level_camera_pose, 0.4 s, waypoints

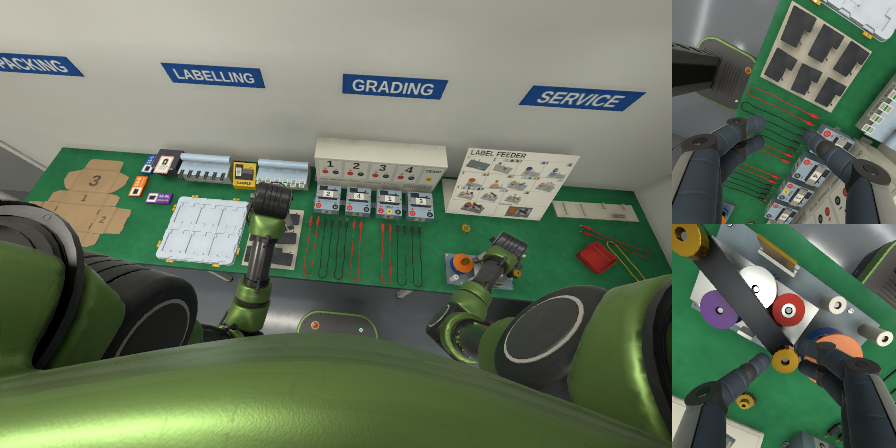R 574 920 284, 0 100 0, -85 0 -53, 28, tips 0 -23 146, 12 22 147, -12 22 147. L -161 700 347, 0 100 0, -28 0 96, 38, tips 0 28 145, 12 -27 147, -12 -27 147. Base. Camera 1010, 0 91 42, 100 0 0
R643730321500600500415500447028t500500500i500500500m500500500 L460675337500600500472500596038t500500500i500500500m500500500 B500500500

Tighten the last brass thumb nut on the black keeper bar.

R643730321500600500400500498007t500502500i500494500m500498500
